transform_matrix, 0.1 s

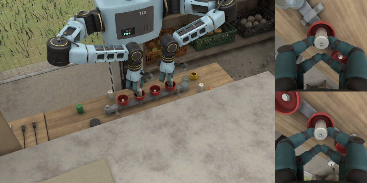R 332 -90 896, 0 0 -100, 65 -76 0, 17, tips 18 -17 130, 19 16 131, -19 5 127, -19 -5 127. L 332 77 890, 0 0 -100, 78 -62 0, 17, tips 18 17 130, 19 -16 131, -19 -4 126, -19 6 127. Base. Camera 1195 -384 1783, -67 24 -70, 36 93 -3
right matrix: 0.762 0.647 0.003 0.332 0.647 -0.762 -0.002 -0.090 0.001 0.003 -1.000 0.896; gripper: 0.017; thumb: 0.018 -0.017 0.130; index: 0.019 0.016 0.131; middle: -0.019 0.005 0.127; ring: -0.019 -0.005 0.127
left matrix: 0.623 0.782 -0.002 0.332 0.782 -0.623 0.001 0.077 -0.001 -0.002 -1.000 0.890; gripper: 0.017; thumb: 0.018 0.017 0.130; index: 0.019 -0.016 0.131; middle: -0.019 -0.004 0.126; ring: -0.019 0.006 0.127
base: 0.000 0.000 0.000

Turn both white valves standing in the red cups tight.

right matrix: 0.999 0.053 0.000 0.328 0.053 -0.999 -0.003 -0.078 0.000 0.003 -1.000 0.896; gripper: 0.002; thumb: 0.018 0.007 0.119; index: 0.019 -0.020 0.109; middle: -0.019 -0.018 0.111; ring: -0.019 0.017 0.112
left matrix: 0.970 0.241 0.004 0.327 0.241 -0.970 -0.004 0.088 0.003 0.004 -1.000 0.891; gripper: 0.002; thumb: 0.018 -0.006 0.119; index: 0.019 0.019 0.109; middle: -0.019 0.019 0.111; ring: -0.019 -0.017 0.111
